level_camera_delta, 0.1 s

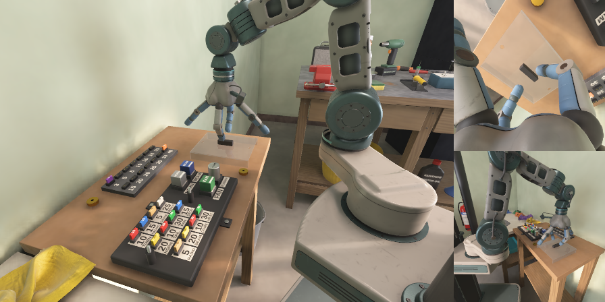R -11 313 668, 0 100 0, -95 0 30, 160, tips 0 -126 136, 30 0 157, 0 126 136, -31 0 157. Base. Camera 387, -1 50 87, 100 2 0

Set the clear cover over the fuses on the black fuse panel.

R500505500501500499500t500500500i501500500m500500500r500500500 B500500500
